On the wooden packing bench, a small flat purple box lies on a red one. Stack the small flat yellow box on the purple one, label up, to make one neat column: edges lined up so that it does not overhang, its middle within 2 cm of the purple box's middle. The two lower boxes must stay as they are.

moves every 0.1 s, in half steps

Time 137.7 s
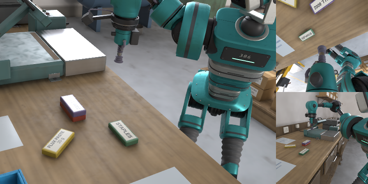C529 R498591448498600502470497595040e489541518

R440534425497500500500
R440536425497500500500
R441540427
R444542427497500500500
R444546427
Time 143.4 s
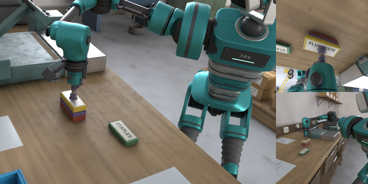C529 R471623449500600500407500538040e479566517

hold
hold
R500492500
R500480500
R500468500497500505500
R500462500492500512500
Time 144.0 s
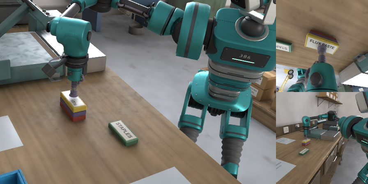C529 R471620449500600500407500538040e480564518

R501458502487500518500
R503452503484500525500
R505446503481500528500
R507442505480500526500
R509442508480500526500
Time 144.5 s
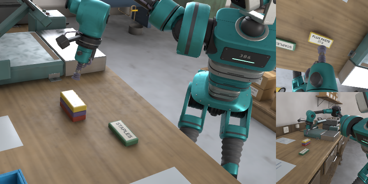C529 R472607449479597485409486539040e486552526

R513444510481500528500
R516446510481500528500e529474539
R516452510480500526500
R514458512480500526500
R514464512481500528500
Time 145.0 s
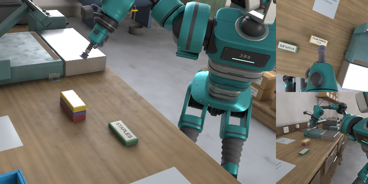C529 R476591452453582466415469544040e494544537

R516470510484500525500
R515474509488500520500
R511482507490500513500
hold
hold
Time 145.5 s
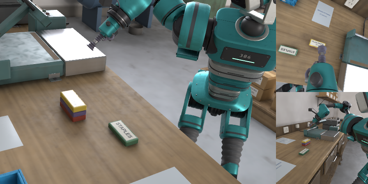C529 R479586454441569458421461547040e499541542

hold
hold
hold
hold
hold
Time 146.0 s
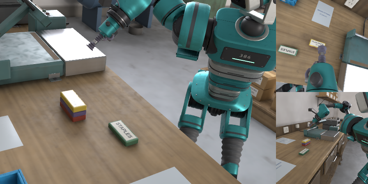C529 R479586454441569458421461547040e499541542

hold
hold
hold
hold
hold
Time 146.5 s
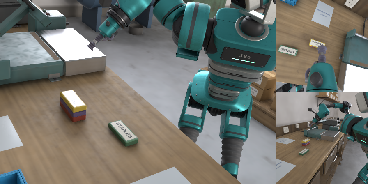C529 R479586454441569458421461547040e499541542

done
